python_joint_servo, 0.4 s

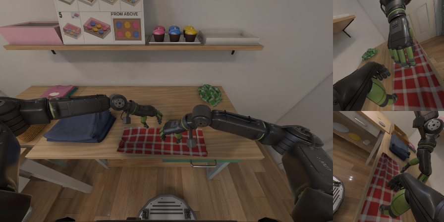R joints 64 39 -77 118 69 -59 2, 384 -21 933, 1 -1 -100, 27 96 0, 54, tips 15 12 124, 21 81 125, 4 81 125, -12 82 122, -28 84 109. L joints 91 44 -108 101 112 -31 -28, 472 72 945, -2 -16 -99, -35 92 -15, 54, tips 15 -12 124, 21 -81 125, 4 -82 125, -12 -82 121, -28 -84 109. Torso joints 456. Base. Head 0 46. Camera 104 1 1427, 70 0 -72, 0 -100 0
right.servo_j([1.118, 0.677, -1.338, 2.058, 1.203, -1.035, 0.032])
right.gripper.move(0.054)
right.move_thumb(0.015, 0.012, 0.124)
right.move_index(0.021, 0.081, 0.125)
right.move_middle(0.004, 0.081, 0.125)
right.move_ring(-0.012, 0.082, 0.122)
right.move_little(-0.028, 0.084, 0.109)
left.servo_j([1.581, 0.774, -1.887, 1.755, 1.952, -0.535, -0.490])
left.gripper.move(0.054)
left.move_thumb(0.015, -0.012, 0.124)
left.move_index(0.021, -0.081, 0.125)
left.move_middle(0.004, -0.082, 0.125)
left.move_ring(-0.012, -0.082, 0.121)
left.move_little(-0.028, -0.084, 0.109)
torso.move(0.456)
base.move(0.000, 0.000, 0.000)
head.move(0.001, 0.799)

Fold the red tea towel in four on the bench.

right.servo_j([1.126, 0.571, -1.373, 1.978, 1.274, -1.028, -0.124])
left.servo_j([1.526, 0.601, -1.819, 1.586, 2.008, -0.719, -0.737])
left.move_thumb(0.015, -0.013, 0.124)
torso.move(0.458)
